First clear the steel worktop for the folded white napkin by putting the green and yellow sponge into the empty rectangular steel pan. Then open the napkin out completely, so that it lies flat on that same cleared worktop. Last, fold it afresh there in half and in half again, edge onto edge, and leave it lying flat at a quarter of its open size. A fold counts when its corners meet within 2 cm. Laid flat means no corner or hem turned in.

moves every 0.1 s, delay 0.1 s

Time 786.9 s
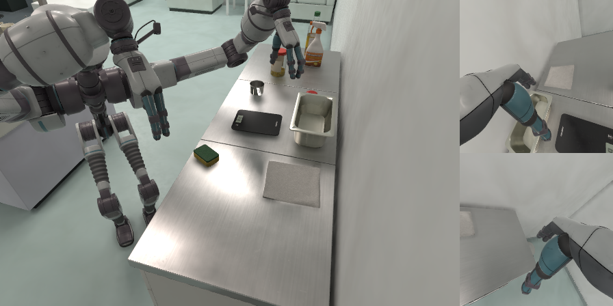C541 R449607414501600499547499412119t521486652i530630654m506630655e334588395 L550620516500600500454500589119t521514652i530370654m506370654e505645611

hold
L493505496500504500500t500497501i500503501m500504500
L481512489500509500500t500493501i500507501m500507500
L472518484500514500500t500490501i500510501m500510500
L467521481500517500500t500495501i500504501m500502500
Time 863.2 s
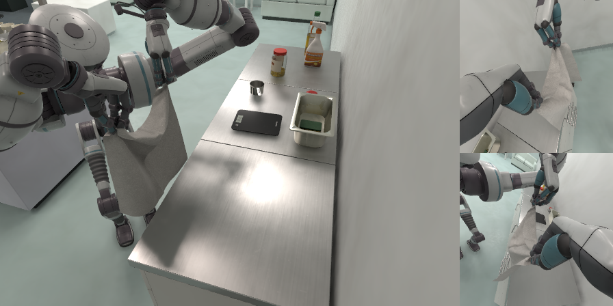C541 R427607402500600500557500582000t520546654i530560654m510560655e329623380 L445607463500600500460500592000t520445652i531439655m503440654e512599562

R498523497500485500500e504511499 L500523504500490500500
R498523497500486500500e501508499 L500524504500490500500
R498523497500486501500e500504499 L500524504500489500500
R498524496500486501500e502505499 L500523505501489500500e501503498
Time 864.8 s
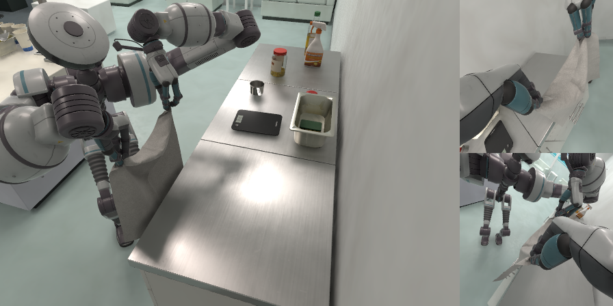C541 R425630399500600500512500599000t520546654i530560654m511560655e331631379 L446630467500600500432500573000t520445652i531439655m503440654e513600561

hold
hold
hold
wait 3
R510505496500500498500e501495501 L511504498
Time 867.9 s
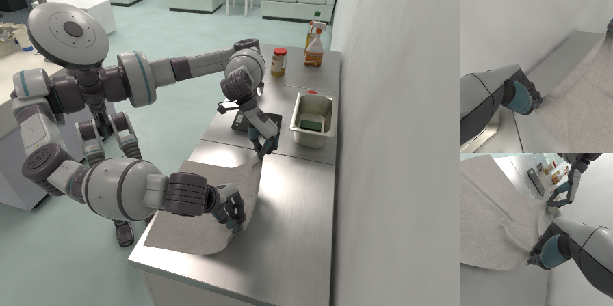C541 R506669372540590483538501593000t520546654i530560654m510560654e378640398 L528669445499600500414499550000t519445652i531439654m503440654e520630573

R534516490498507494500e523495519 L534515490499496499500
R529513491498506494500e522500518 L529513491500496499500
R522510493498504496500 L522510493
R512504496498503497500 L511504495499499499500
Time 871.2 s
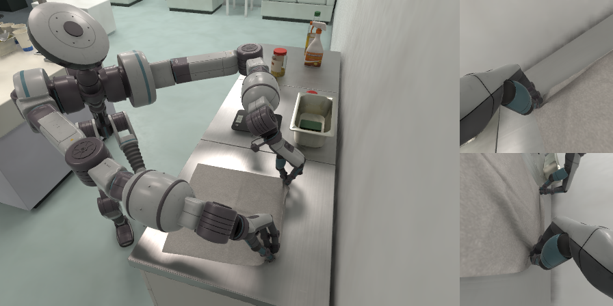C541 R529692365545584469557499582000t521546654i530560654m511560655e396647412 L551694438500600500404500529000t519445651i531439654m503440654e522633563

R499500500
hold
hold
hold
hold
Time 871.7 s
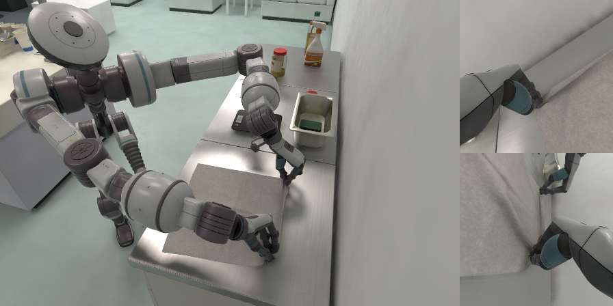C541 R529692365545584469557500582000t521546654i530560654m511560655e395648411 L551694438500600500404500529000t519445651i531439654m503440654e522633563

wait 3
R501500496t505535485i498480491m496490494 L504501501t506475488i497520491m503509495
R501500493500501500500t503515493i499500499m496503498 L509501503t504495497i499503498m502496498
R502500492500503500500t501492499i500517501m497520500 L511501505500499500500t502518501i500483500m501483500
R502500490500504499500t501483500i499523502m500528503 L511501506500498500500t502524503i500476502m501481500
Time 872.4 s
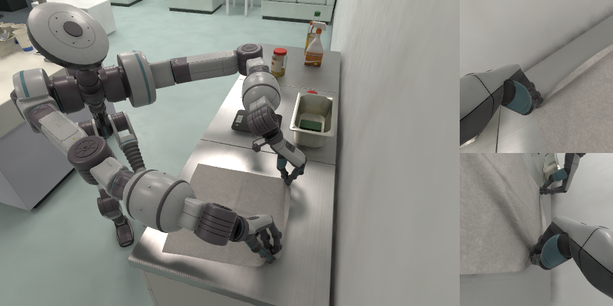C541 R529692364545584469557499582000t520546654i530561654m506561654e398647414 L553694439500600500404500529000t520445651i532439655m504438654e522633563

R502500490501505498500t502479501i500524500m500522501 L511500505500497500500t503526502i500475499m502482500
R502500491501505497500t501487501i500515499m500510500 L511500505500497500500t501514501i499486499m501487500
R502501491501504498500t500496500i500505499m500501499 L511500505500498500500t500505500
R502501491501504498500t500501500 L511500505500498500500m500497501
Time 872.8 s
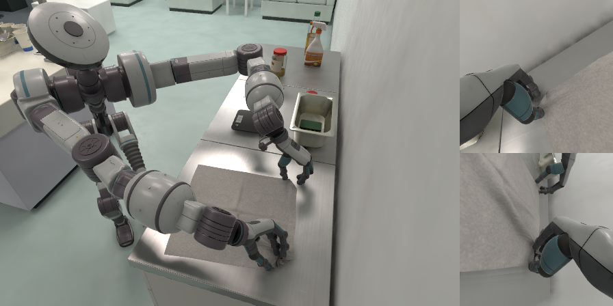C541 R530692360545583467563497578037t521529653i530586655m506587655e399647415 L558694441500600500403500525034t522471653i531415654m506417654e522633564

R504500494501505498500 L512500506500498500500t500499500
R502500490501505498500 L511500505500498499500
R502500491501505497500e502501501 L510500504500498499500
R502498493501505498500e499501496 L510499505e500502501
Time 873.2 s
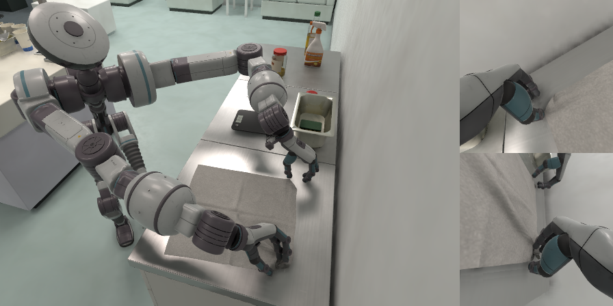C541 R530692356545582466567493574036t521530653i530586655m506586655e402647419 L563694443500600500403500522036t522471653i530414654m506414655e521634565

R499489495503505499500e491498487 L508488504500503500500e499503505
R497480498506506499500e483495478 L504478503500507500500
R494476500509507498500 L499476502498512498500
R492481502511509498500 L494483503497515495500
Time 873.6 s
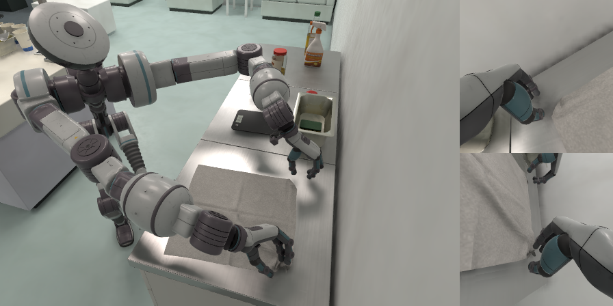C541 R531688354544583466573488567036t521530653i530586655m506586655e397646414 L566690445500600500403500526036t522471653i530414654m506414655e521634568

R492487503513510498500 L492489503496516494500
R493492503514510497500 L491493502496516494500
R493494502513510497500 L490494501496517494500
R492494502513510497500 L489493501496517494500
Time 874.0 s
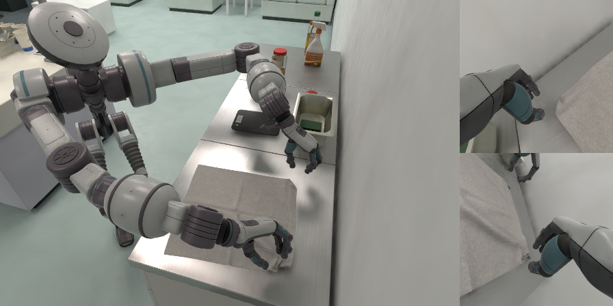C541 R527682355542587475581475552036t521530653i530586655m506586655e386646403 L563684446507600494413509548036t522471653i530414654m506414655e519637577

R492493503513510497500 L489493502495516495500
R492494502513510496500 L490493502495516495500
R492494502513510497500 L490494502496517495500
R492495502513509497500 L491494502496516495500
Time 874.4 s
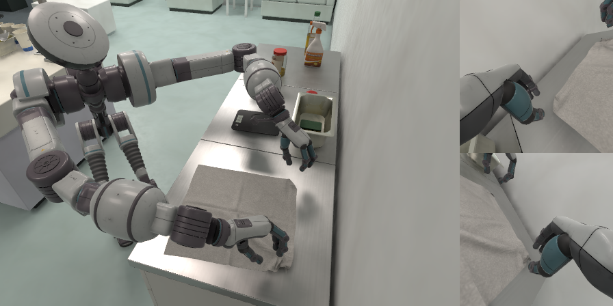C541 R524679357543589486587463533036t521530653i530586655m506586655e375647396 L559681446514598485428520567036t522471653i530414654m506414655e517641587

R495496501508505498500 L495496501497509497500
hold
hold
R501501500500500500500
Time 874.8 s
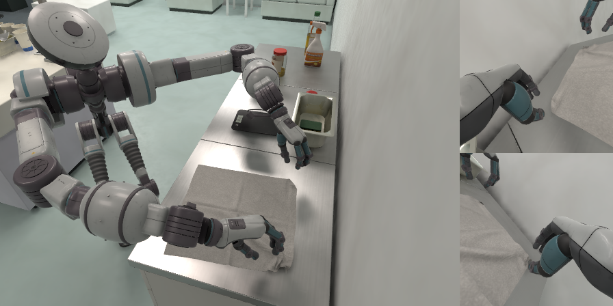C541 R522677357545589493588458521036t521530653i530586655m506586655e370647392 L556679446516597480440526576036t522471653i530414654m506414655e515644591

hold
hold
hold
hold
